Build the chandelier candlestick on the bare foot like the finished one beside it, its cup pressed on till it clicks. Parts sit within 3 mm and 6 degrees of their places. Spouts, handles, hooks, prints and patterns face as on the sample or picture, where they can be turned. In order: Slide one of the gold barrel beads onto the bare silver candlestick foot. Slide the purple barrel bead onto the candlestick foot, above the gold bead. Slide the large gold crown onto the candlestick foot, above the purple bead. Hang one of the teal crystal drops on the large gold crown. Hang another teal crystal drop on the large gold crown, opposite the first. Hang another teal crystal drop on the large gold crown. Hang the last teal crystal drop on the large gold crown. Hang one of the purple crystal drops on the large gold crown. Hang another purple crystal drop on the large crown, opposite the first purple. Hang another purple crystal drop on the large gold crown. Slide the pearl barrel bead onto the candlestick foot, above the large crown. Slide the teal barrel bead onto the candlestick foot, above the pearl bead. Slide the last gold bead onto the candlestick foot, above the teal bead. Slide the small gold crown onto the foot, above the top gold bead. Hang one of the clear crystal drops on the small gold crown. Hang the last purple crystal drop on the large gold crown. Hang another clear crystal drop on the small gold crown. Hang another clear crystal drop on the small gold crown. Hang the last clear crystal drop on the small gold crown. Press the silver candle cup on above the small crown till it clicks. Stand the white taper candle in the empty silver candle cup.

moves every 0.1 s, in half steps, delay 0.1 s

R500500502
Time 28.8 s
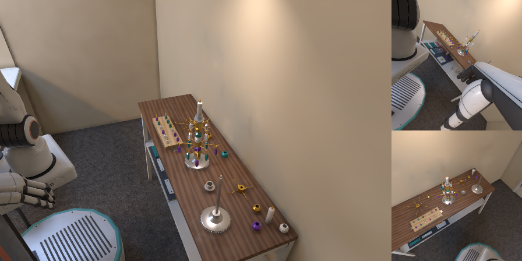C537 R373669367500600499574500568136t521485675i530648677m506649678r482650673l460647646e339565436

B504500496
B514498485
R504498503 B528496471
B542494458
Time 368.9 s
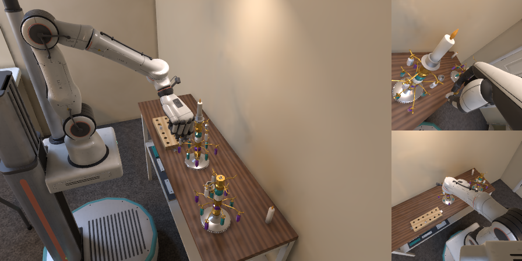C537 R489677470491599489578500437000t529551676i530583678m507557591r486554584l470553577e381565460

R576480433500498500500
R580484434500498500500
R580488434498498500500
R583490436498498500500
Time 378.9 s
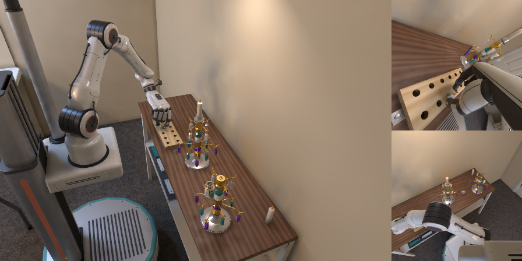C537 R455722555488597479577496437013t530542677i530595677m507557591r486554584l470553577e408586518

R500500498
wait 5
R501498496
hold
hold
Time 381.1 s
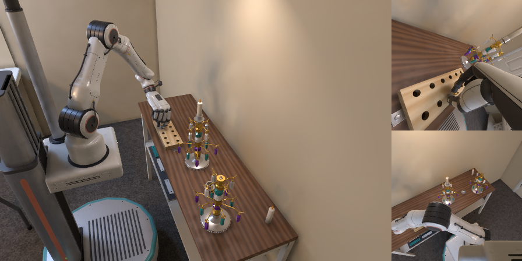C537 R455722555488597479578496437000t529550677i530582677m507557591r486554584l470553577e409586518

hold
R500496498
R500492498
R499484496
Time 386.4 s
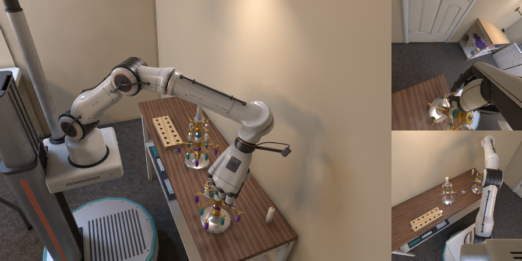C537 R534677394504597522441520422000t529551677i531583678m507557591r486554584l470553577e450594442

hold
hold
R496500503
hold
R494500509
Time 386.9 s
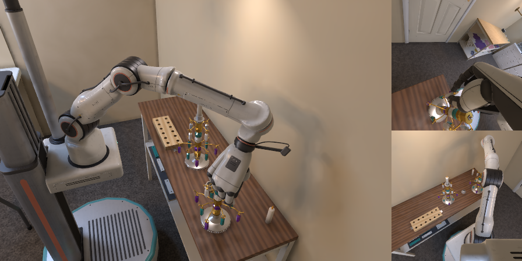C537 R534677394504597522441520422000t529551677i531583678m507557591r486554584l470553577e450593442

R491500514
R490502518
R490504518
R490508518
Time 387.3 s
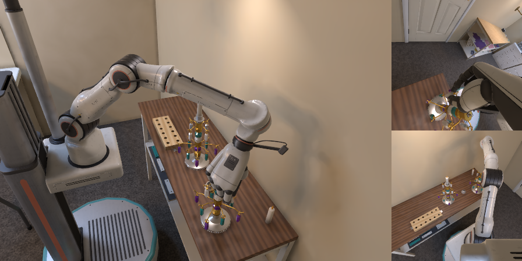C537 R533678397504597522441520422000t529551677i531583678m507557591r486554584l470553577e449591444

R491510514502500500500
R494508511
R495506507
hold
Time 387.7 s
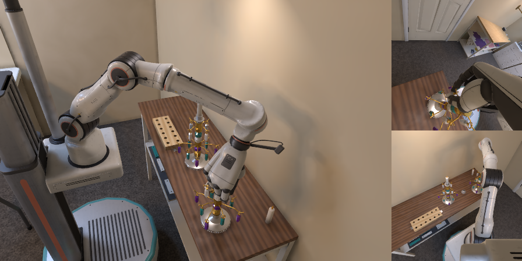C537 R531680400504597523441521422000t529551677i531583678m507557591r486554584l470553577e448590445

R496500501
hold
hold
hold
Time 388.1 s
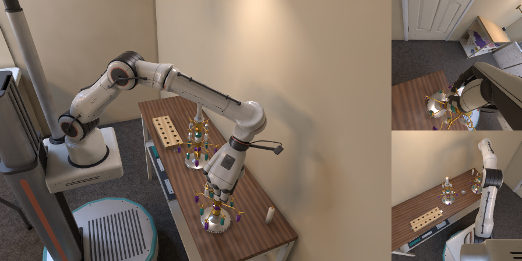C537 R531681400504597523441521422000t529551677i531583678m507557591r486554584l470553577e447590445

Rt506487500i500509500
Rt509480499i499509500
Rt509480498i498509500
Rt499496500i499510500
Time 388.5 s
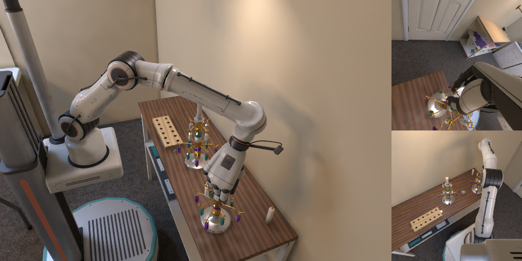C537 R531681400504597523441521422010t534542677i531589678m507557591r486554584l470553577e447590445

Rt494506501i500508500
Rt493509502i501505500
hold
Rt498503500
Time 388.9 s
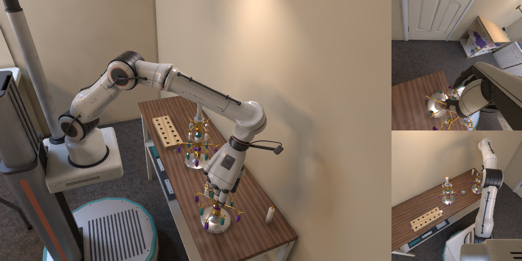C537 R531681400504597523441521422018t532539677i530599678m507557591r486554584l470553577e447590445

hold
Ri499500500
hold
hold
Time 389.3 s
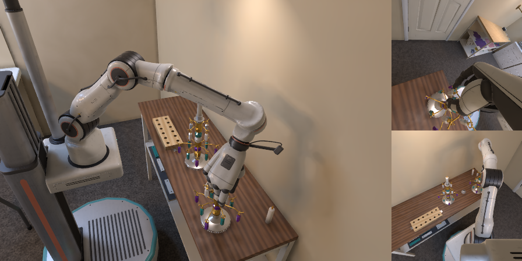C537 R531681400504597523441521422015t530542677i530599678m507557591r486554584l470553577e447590445

R500496500
R500494498
R503492495
R505488493
R508484490
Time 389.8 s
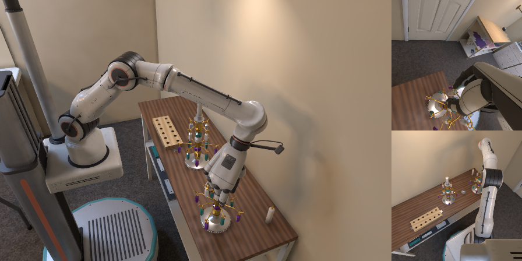C537 R532680399504597523441521422015t530542677i530599678m507557591r486554584l470553577e448590445

R509478486
R501470484498500498500
R491460486
R474452495496498499500
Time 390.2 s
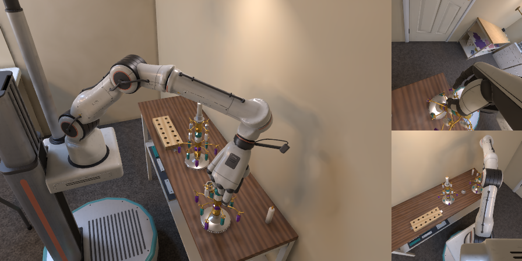C537 R534676396504597522441520422015t530542677i530599678m507557591r486554584l470553577e449592443

R458452503494496501500
R442458514492496502500
R432468524490496502500
R428486535488494502500
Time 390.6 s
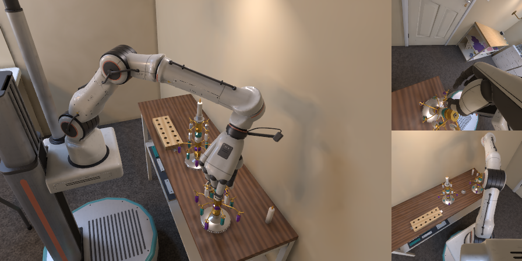C537 R526666396504598518443517420015t530542677i530599678m507557591r486554584l470553577e440584446

R429502541488494502500
R432522549489494504500
R440536553487494505500
R452554557487494505500
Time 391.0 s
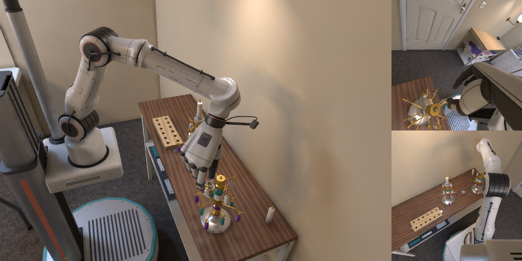C537 R511667404503599510446510416015t530542677i529599678m507557591r486554584l470553577e426574454

R465564558489494504500
R479572555491496504500
R486576550493496504500
R490576543493496504500
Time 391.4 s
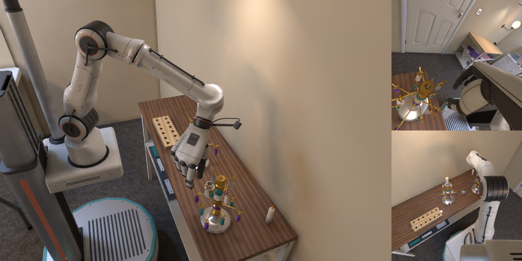C537 R503680416501600501450501414015t530542677i529599678m507557591r486554584l470553577e423572459

R495568534
R498556521498498500500
R498544509
R498534502
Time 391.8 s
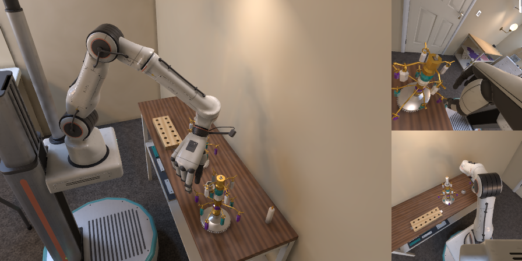C537 R502696423499600496452496413015t530542677i529599678m507557591r486554584l470553577e429575461

R498524498
R495516495
R495510495
R495504497
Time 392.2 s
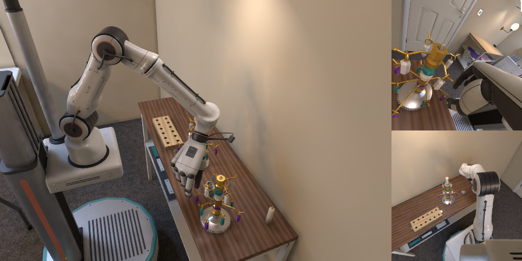C537 R502702423499600496452496412015t530542677i529599678m507557591r486554584l470553577e432577461

R497500496
hold
hold
hold
